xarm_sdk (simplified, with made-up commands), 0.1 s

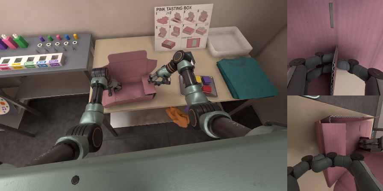R 565 -116 82, -3 63 -77, -4 77 63, 4, tips 0 -28 132, 12 -22 98, -12 6 148. L 600 121 11, 23 -12 -97, 4 99 -11, 0, tips 0 10 127, 12 -5 130, -12 -5 131. Base. Camera 116 -9 747, 49 -6 -87, -13 -99 0
right.set_servo_cartesian([565.1, -115.7, 81.6, 140.8, 0.3, -177.3])
right.set_gripper_position(25)
right.move_thumb(0.0, -28.4, 131.5)
right.move_index(11.5, -21.5, 97.5)
right.move_middle(-11.5, 6.5, 147.9)
left.set_servo_cartesian([599.6, 120.5, 11.3, -173.3, 13.4, 179.5])
left.set_gripper_position(0)
left.move_thumb(0.0, 10.1, 127.3)
left.move_index(11.5, -5.2, 129.7)
left.move_middle(-11.5, -5.4, 130.5)
base.move(0.0, 0.0, 0.0)

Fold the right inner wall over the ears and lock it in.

right.set_servo_cartesian([566.3, -114.4, 74.4, 142.8, 0.4, -177.3])
right.set_gripper_position(15)
right.move_thumb(0.0, -28.0, 131.5)
right.move_index(11.5, -21.5, 98.3)
right.move_middle(-11.5, 4.6, 147.6)
left.set_servo_cartesian([599.3, 119.2, 3.4, -173.0, 13.0, 179.4])
left.move_thumb(0.0, 1.4, 122.9)
left.move_index(11.5, 3.1, 125.7)
left.move_middle(-11.5, 1.0, 128.3)
base.move(0.0, -0.1, 0.0)
